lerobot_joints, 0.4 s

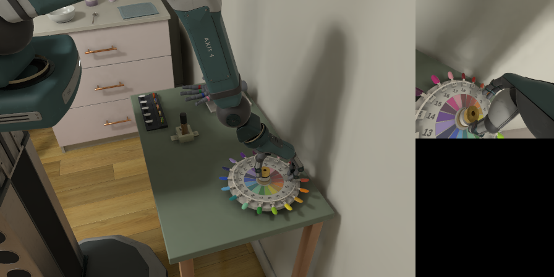R joints 11 60 103 -21 0, 616 -93 868, 0 0 -100, 98 -19 0, 64, tips 13 5 124, 21 84 126, 4 84 125. Torso joints 785. Base. Camera 374 -697 1517, 9 76 -64, 99 -13 -2
{"j1.pos": 11.0, "j2.pos": 60.1, "j3.pos": 103.5, "j4.pos": -20.6, "j5.pos": -0.1, "grip.pos": 67, "thumb_x.pos": 13.3, "thumb_y.pos": 5.2, "thumb_z.pos": 124.3, "index_x.pos": 21.4, "index_y.pos": 84.3, "index_z.pos": 125.6, "middle_x.pos": 3.8, "middle_y.pos": 84.2, "middle_z.pos": 124.9, "t1.pos": 784.8, "forward.pos": 0.0, "left.pos": 0.0, "turn_left.pos": 0.0}

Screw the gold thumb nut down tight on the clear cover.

{"j1.pos": 8.8, "j2.pos": 58.4, "j3.pos": 108.9, "j4.pos": -25.5, "j5.pos": -14.5, "grip.pos": 63, "thumb_x.pos": 17.6, "thumb_y.pos": 9.5, "thumb_z.pos": 124.2, "index_x.pos": 21.3, "index_y.pos": 84.6, "index_z.pos": 124.8, "middle_x.pos": 3.8, "middle_y.pos": 84.3, "middle_z.pos": 124.9, "t1.pos": 784.8, "forward.pos": 0.3, "left.pos": 0.0, "turn_left.pos": 0.0}
